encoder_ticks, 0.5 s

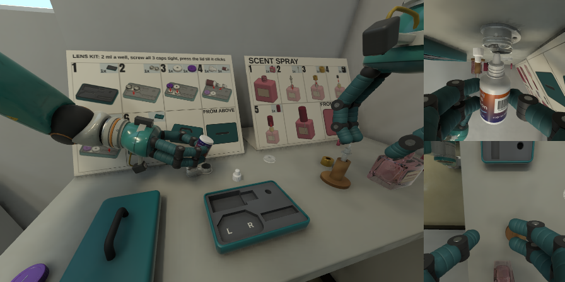R joints 102 100 -87 142 96 -75 60, 313 -289 131, -1 0 -100, 100 6 -1, 32, tips 0 -25 145, 12 24 147, -12 24 147. L joints 108 39 -129 85 -129 -48 120, 464 -63 66, -13 -95 -27, 99 -14 0, 26, tips 0 22 145, 12 -21 146, -12 -21 146. Torso joints 445. Base. Head -14 26. Camera 194 -23 216, 87 -22 -44, -25 -97 0
3212,3184,1058,3661,3146,1194,2729,32,0,-25,145,12,24,147,-12,24,147,3271,2488,581,3020,586,1504,3417,26,0,22,145,12,-21,146,-12,-21,146,445,0,0,2048,1886,2342

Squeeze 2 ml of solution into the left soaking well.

3212,3184,1058,3661,3146,1194,2729,32,0,-26,146,12,24,147,-12,24,147,3271,2488,581,3020,586,1504,3417,11,0,9,140,12,-13,144,-12,-10,143,445,0,0,2048,1886,2340
